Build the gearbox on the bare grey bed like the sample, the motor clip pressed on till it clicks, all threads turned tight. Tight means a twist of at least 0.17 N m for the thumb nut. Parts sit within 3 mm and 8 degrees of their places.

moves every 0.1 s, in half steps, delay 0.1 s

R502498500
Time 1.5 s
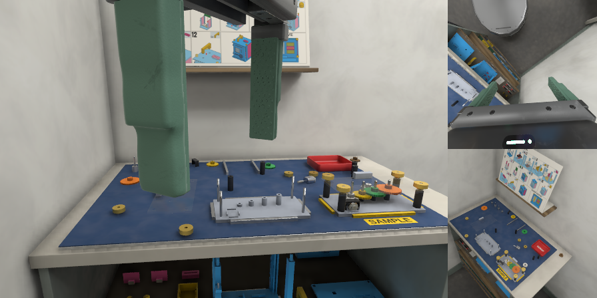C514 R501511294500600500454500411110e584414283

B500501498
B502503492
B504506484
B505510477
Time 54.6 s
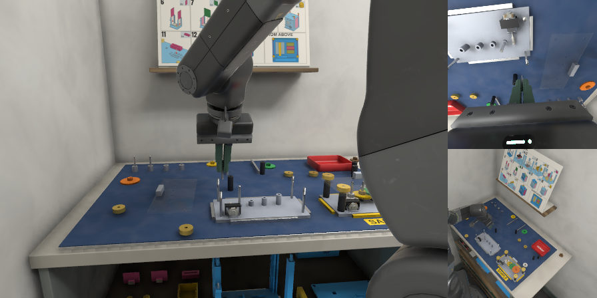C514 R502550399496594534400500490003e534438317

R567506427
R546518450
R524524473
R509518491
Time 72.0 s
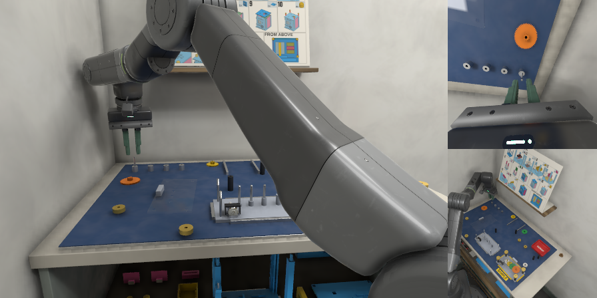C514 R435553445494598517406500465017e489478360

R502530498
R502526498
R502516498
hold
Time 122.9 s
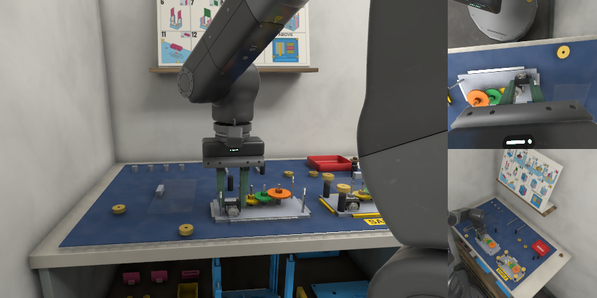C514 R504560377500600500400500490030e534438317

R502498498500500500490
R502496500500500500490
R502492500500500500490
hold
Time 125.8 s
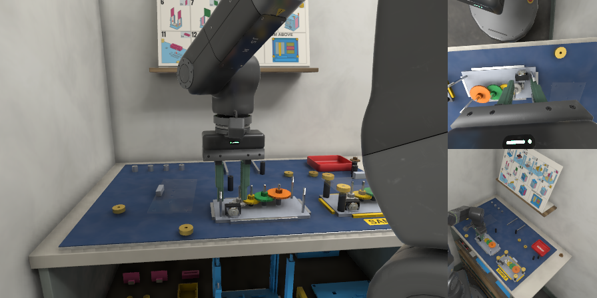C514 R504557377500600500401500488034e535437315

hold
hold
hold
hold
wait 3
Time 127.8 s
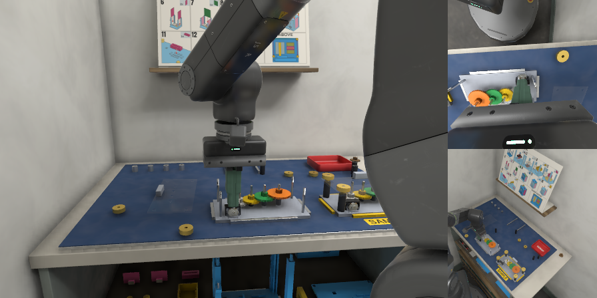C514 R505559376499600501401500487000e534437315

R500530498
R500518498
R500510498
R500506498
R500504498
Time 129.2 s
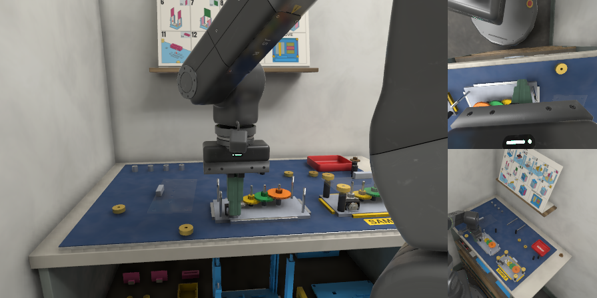C514 R505561368500600500400500490000e537437310

R501508508
R501500508
R501500508
hold
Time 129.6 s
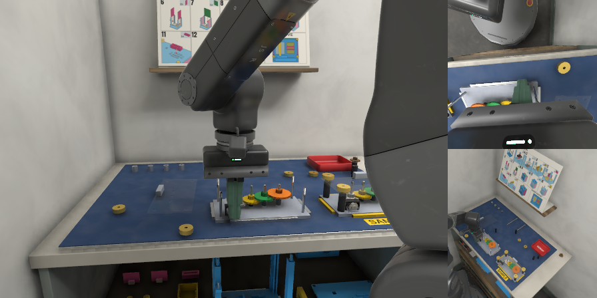C514 R505563370500600500400500490000e535437313

R500498502
R501488496
R503478496
R501474506
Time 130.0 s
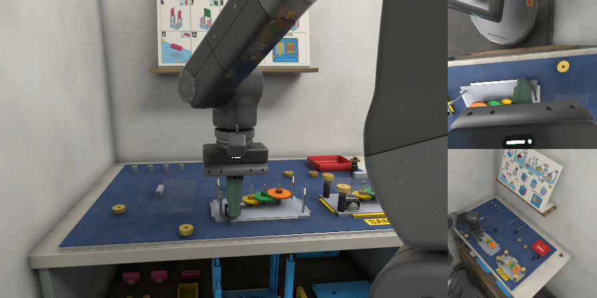C514 R505561370500600500400500490000e536437313

R499476518
R498486526
R498494528
R500500516
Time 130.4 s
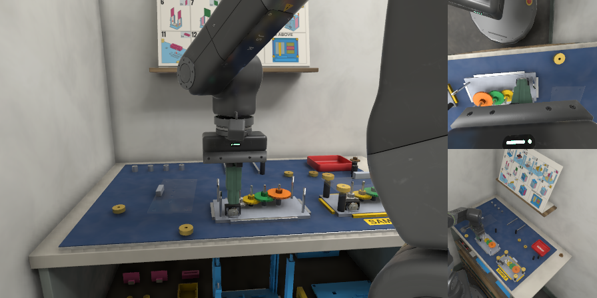C514 R505557374500600500400500490000e537437312

hold
R502500500
hold
hold
R503506496
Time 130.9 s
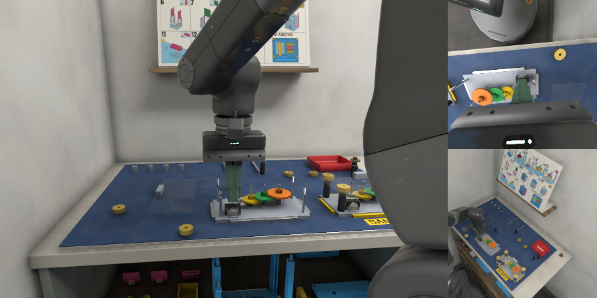C514 R504557376500600500400500490000e536437314

R503512494
R501516496
R500518500
R500522500
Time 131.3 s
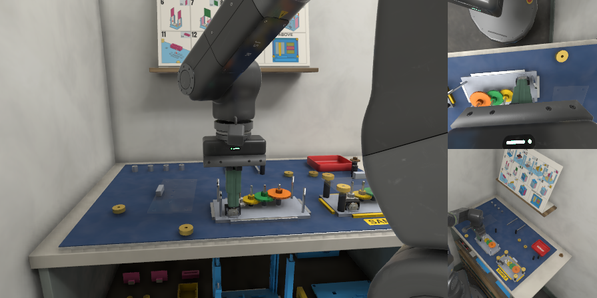C514 R505559375500600500400500490000e535437314

R500530500
R500534500
R500538500498502500500
hold
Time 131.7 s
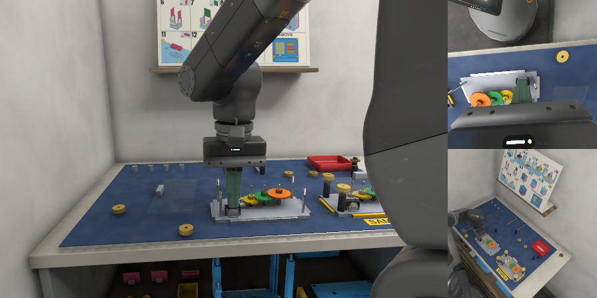C514 R505560375500600501400500490000e534437315

R502536500
R502526500
R502516500
R500510500
R500504500500500500500
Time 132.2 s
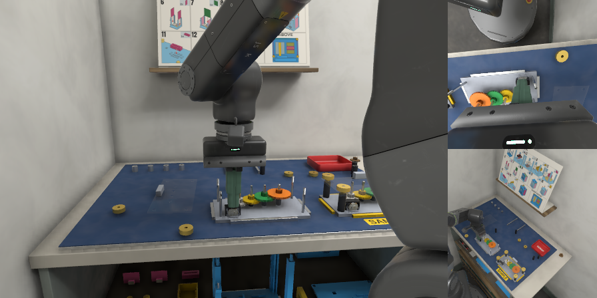C514 R505559375500600500400500490000e535438315

hold
hold
R499494508
R500488514500500500536
R500488512
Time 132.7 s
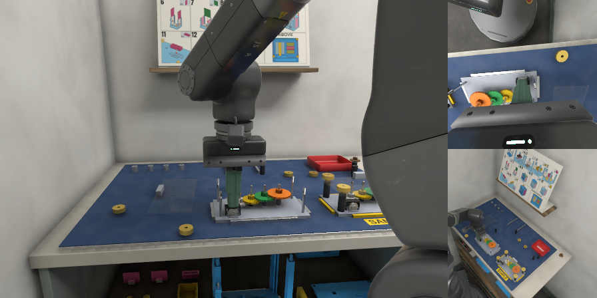C514 R504559375500600500400500490000e535438315

hold
hold
hold
hold
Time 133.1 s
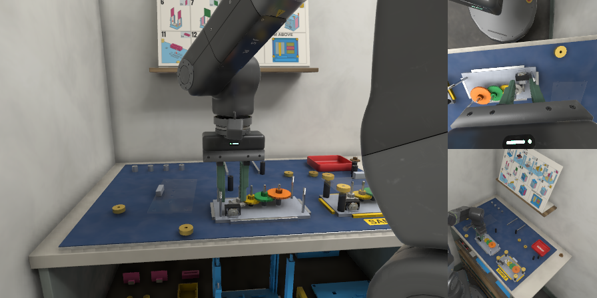C514 R504557377500600500400500490036e535437315

R502502500
R500508500
R500514498
R500518498
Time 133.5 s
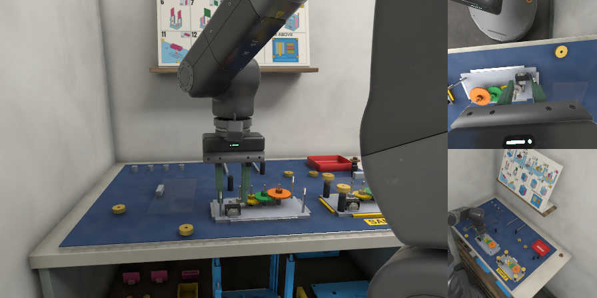C514 R504559377500600500400500490036e535438315

R502516500
R502510500
hold
hold
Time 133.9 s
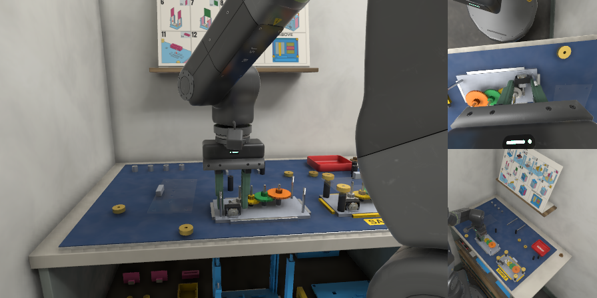C514 R504561377500600500400500490036e533438317

R500498498500500500497
R500498500500500500496
R502500500
hold
hold
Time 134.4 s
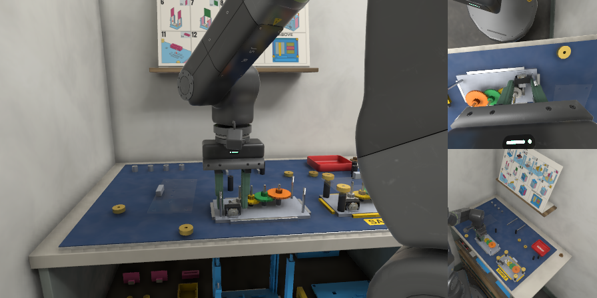C514 R504561377500600500400500490032e533438317

R500498498500500500497
hold
hold
hold
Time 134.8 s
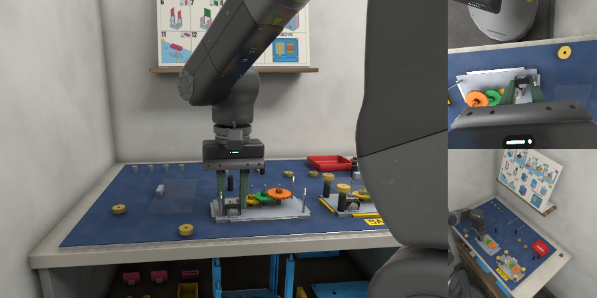C514 R504561377500600500400500490030e533438317

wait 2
R502496500
R502492500
hold
R500496498
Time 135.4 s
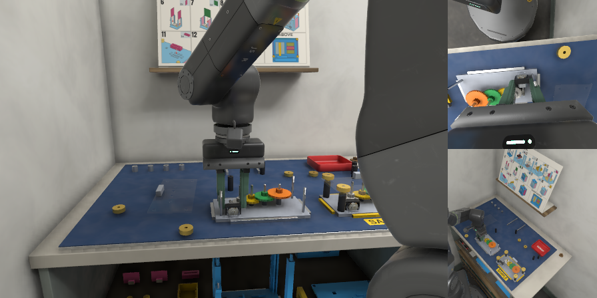C514 R504561377500600500400500490030e533438317

hold
hold
hold
R502502498
R502506498500500500505
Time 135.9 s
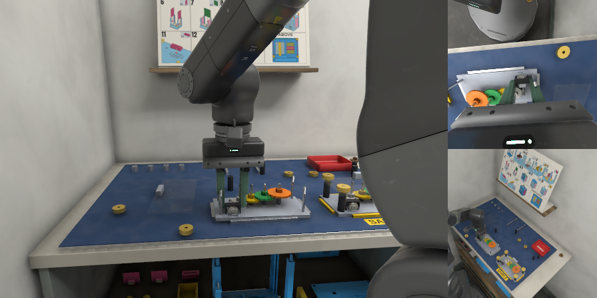C514 R504561377500600500400500490030e533438317

hold
hold
hold
hold
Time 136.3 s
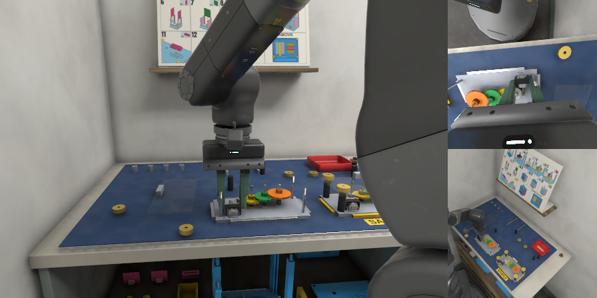C514 R504561377500600500400500490035e533438317

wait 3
R500482500
R500464500
R502448498
R506444501
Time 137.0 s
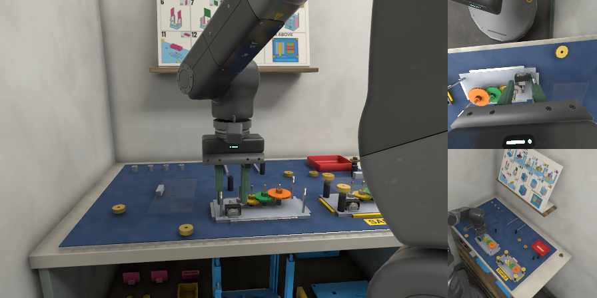C514 R504558377500600500400500490035e535438315

R530448519
R557460539500500500491
R583480557
R597498567
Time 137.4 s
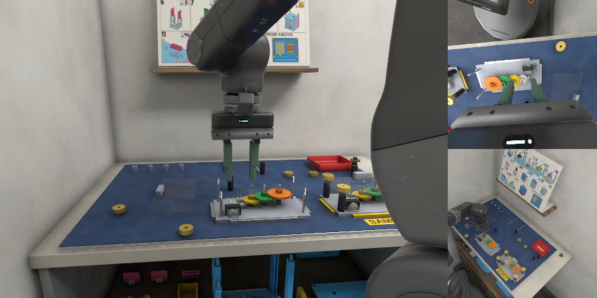C514 R510547381500600500400500490035e540436311

R605508572
R607510572
R607512572
R605510572
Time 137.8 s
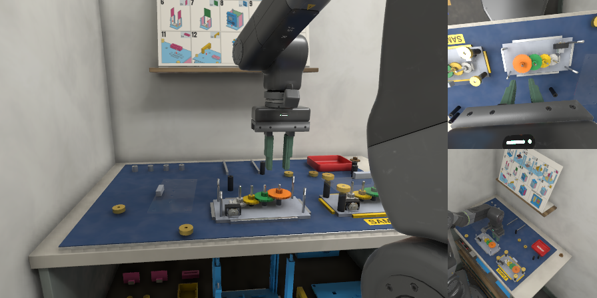C514 R532548396499600500400499490026e542438320

R605510572
R605510572
R605510572
R605510572
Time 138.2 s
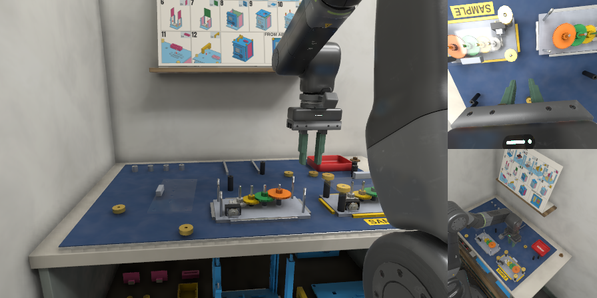C514 R554550412500600500400499490026e546441334

R605510570
R605510570
R599510567
R588510562502502500500
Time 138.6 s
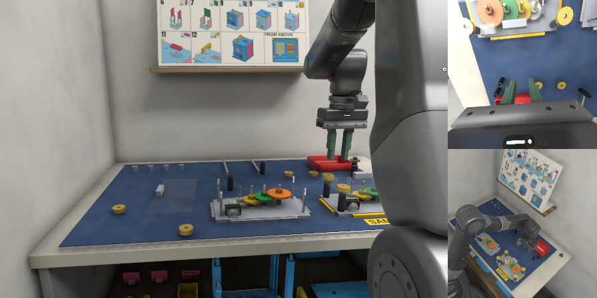C514 R577552427500600500400500490026e554448349

R564512544
R543514527
R519508511
R506502503
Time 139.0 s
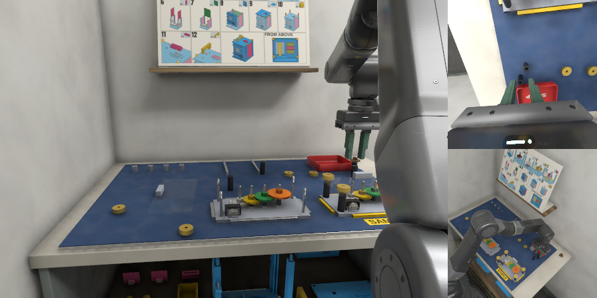C514 R592555437499600500400499491026e561455360

hold
hold
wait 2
R496498497
hold
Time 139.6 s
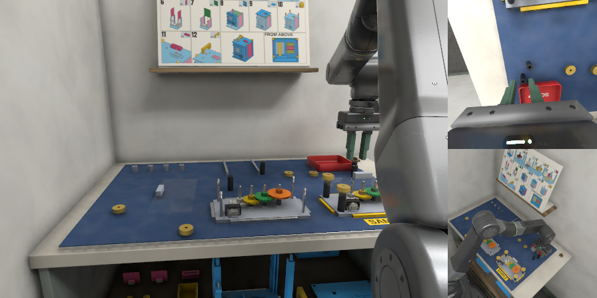C514 R592555438500600500400500491026e561456360

hold
hold
R498510498
R498522498
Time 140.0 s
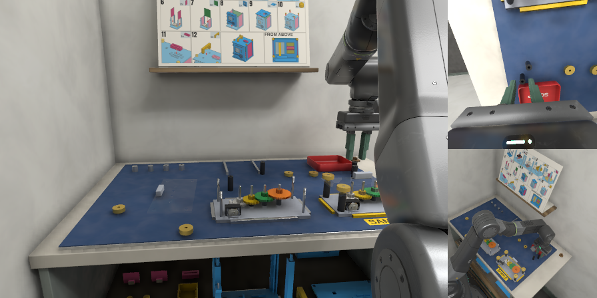C514 R592555438500600500400500491026e561456360

R498526498
R498520498500500500474
R498510498
hold
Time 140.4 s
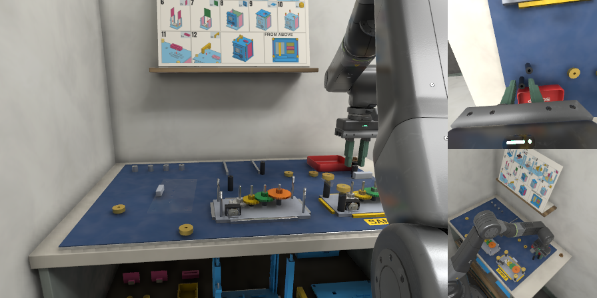C514 R592560438500600500400500491026e561457362

hold
hold
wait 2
R500492498
R498480498
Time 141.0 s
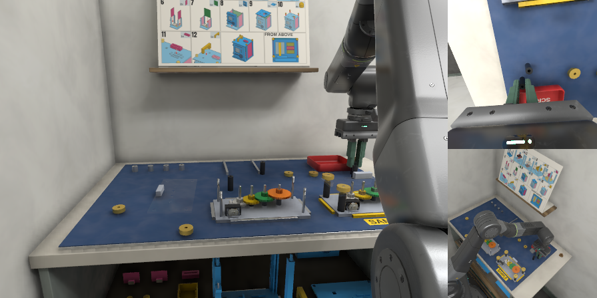C514 R592561438500600500400500491012e561457362

R493454493
R485432482
R462432454
R440448428
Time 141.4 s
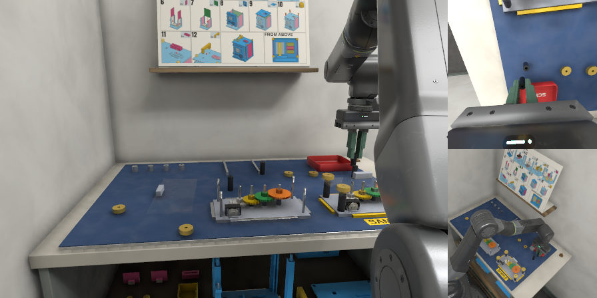C514 R590552436500600500400500491012e560454357

R426466412
R421480407
R421488405
R421490405
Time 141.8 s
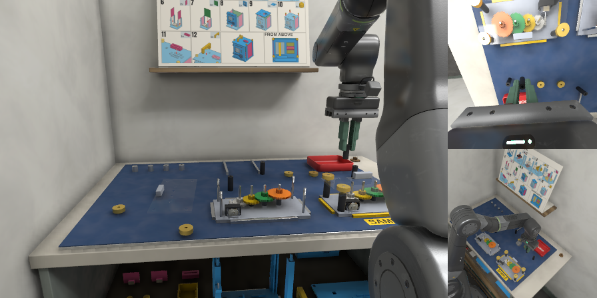C514 R575544419500600501400500491012e553443339

R421488405
R419488405
R419488405
R421490407
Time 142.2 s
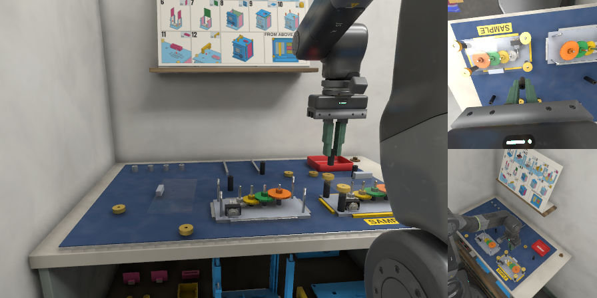C514 R558542399500600501400500491012e548437319

R426496414
R434502424
R455514447
R474522470
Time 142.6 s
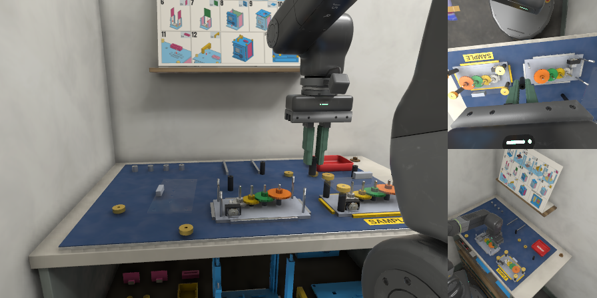C514 R542541380500600501400500491012e548435301

R489518490
hold
R500500500
hold
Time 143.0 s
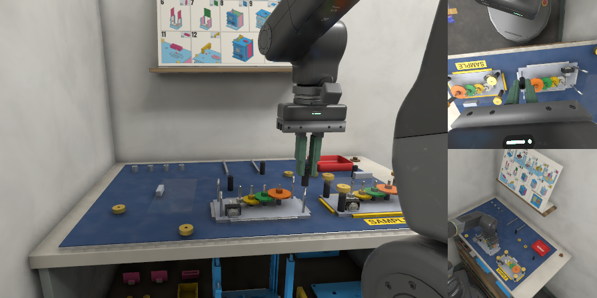C514 R539544377499600500400500491012e549435299

hold
hold
R502500500
R502500502
hold
R500500500
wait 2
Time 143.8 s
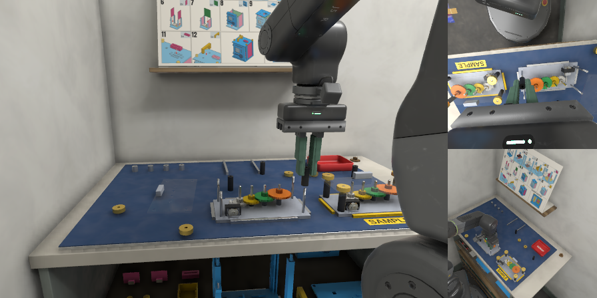C514 R539544377499600500400500491012e549435300

R502504500
R502508498
R500510498
R500512500
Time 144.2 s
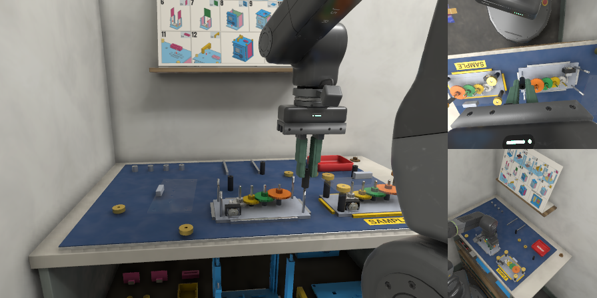C514 R539545377499600500400500491012e548435300

hold
hold
hold
R500516498
R500534498
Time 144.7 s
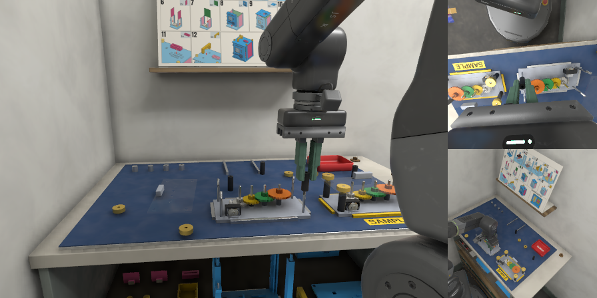C514 R539547377499600500400500491012e548435301

R500544500
R500544500
R500536500
R502526500
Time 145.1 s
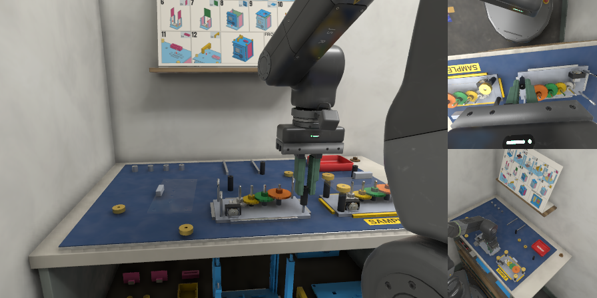C514 R539555377500600500400500491012e546436307

R502514500
hold
hold
R500502500500500500510
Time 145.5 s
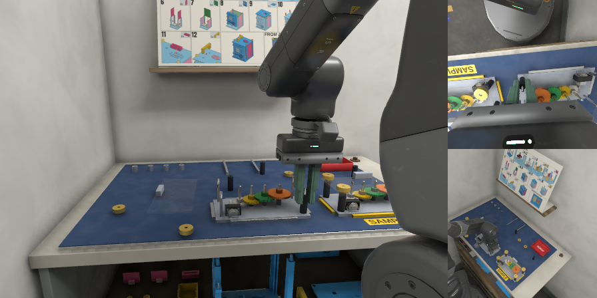C514 R539559377499600501400499491012e545436310

R500502500498500500507
hold
R500502498500500500500
hold
R500500500
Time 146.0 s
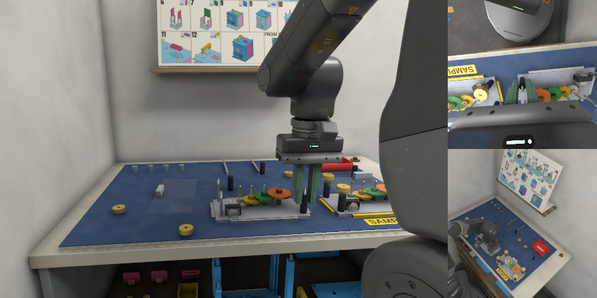C514 R539559377500600500400500491019e545436310

R500492500
R500480500
R500468500
R500458500
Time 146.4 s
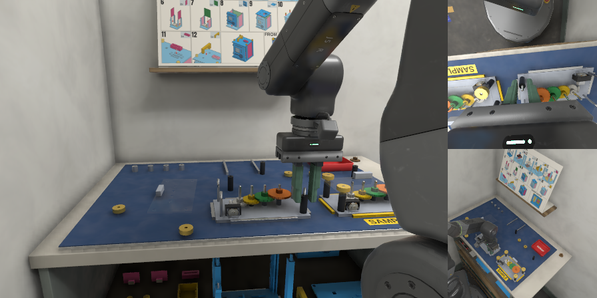C514 R539557377500600500400500491019e545436309

R513454510
R533456533
R554470559500500500507
R569490577
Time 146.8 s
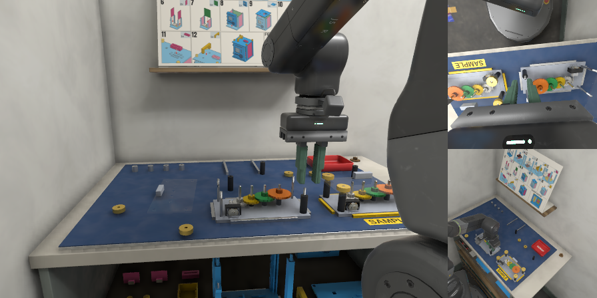C514 R542548380499600500400500491019e547435305

R580504585
R582508587
R582508587
R582508587
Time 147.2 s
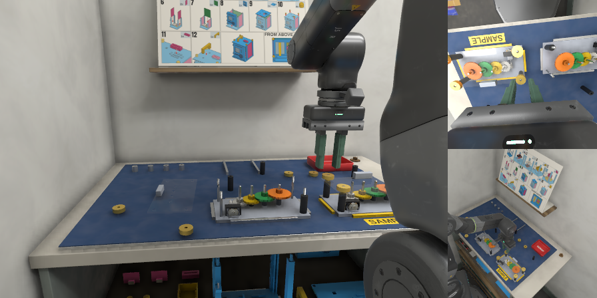C514 R558547397499600500400499491026e548438321

R582508587
R582508587
R579512582
R572516575
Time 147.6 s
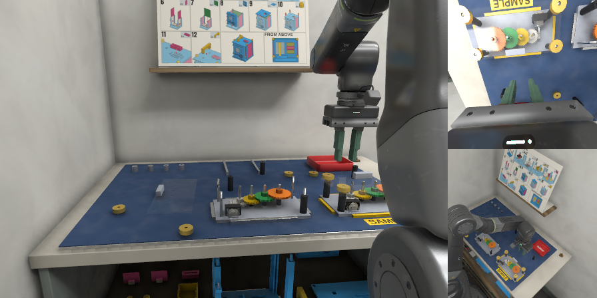C514 R576549416499600500400499491026e553444340

R554522559
R532528533
R512522512
R503510505
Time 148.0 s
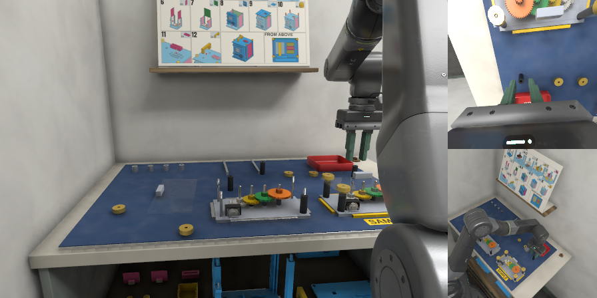C514 R588554429499600499400499491026e559451353

hold
hold
R498498498
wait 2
R499498496
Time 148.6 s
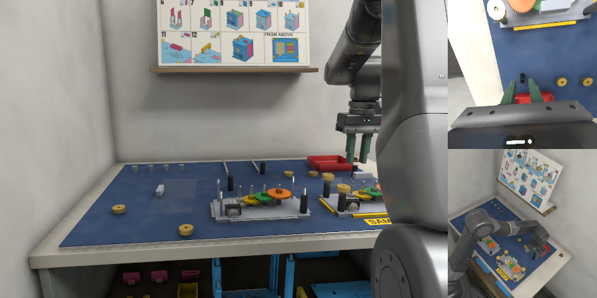C514 R589555430500600500400500491026e559452354

hold
hold
hold
R498510498
R499520496
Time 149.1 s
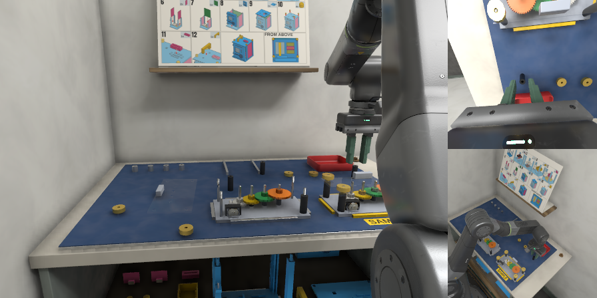C514 R588555429500600500400500491026e559451354

R499524496
R500522498500500500474
hold
R500502498
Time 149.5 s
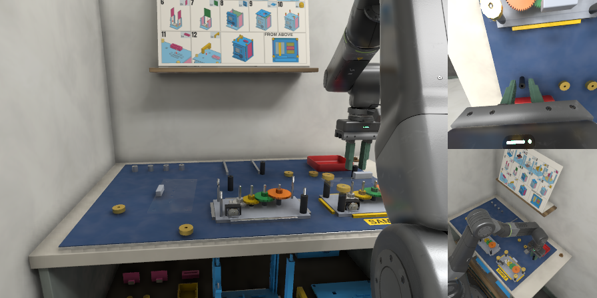C514 R588560429500600500400500491026e559453356

hold
hold
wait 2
R498490500
R495482495
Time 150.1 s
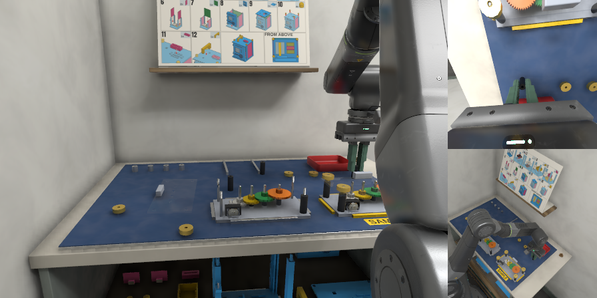C514 R588561429500600500400500491012e559453356

R475474480500504500500
R449468462500508500500
R423466444500510500500
R409468434500512500500
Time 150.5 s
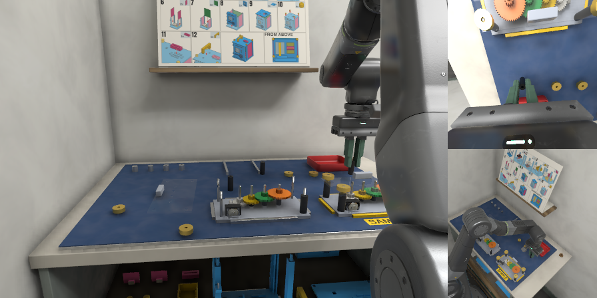C514 R583556425500600500400500494012e556449350

R403470429500514500500
R403472429500514500500
R403472429500514502500
R403472429498514502500
